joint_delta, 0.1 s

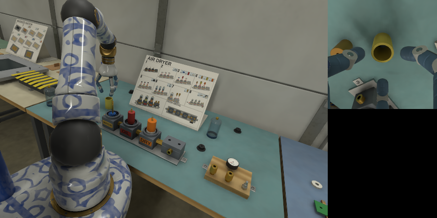R joints -46 39 -15 78 11 65 89, 497 321 99, 0 0 -100, 50 -87 0, 54, tips 0 -35 146, 31 18 147, -30 18 146. Torso joints 507. Base. Camera -152 -301 510, 80 36 -48, 47 -87 13

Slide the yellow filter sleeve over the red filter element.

R500498500504500497500501t500500500i500500500m500500500 B500500500
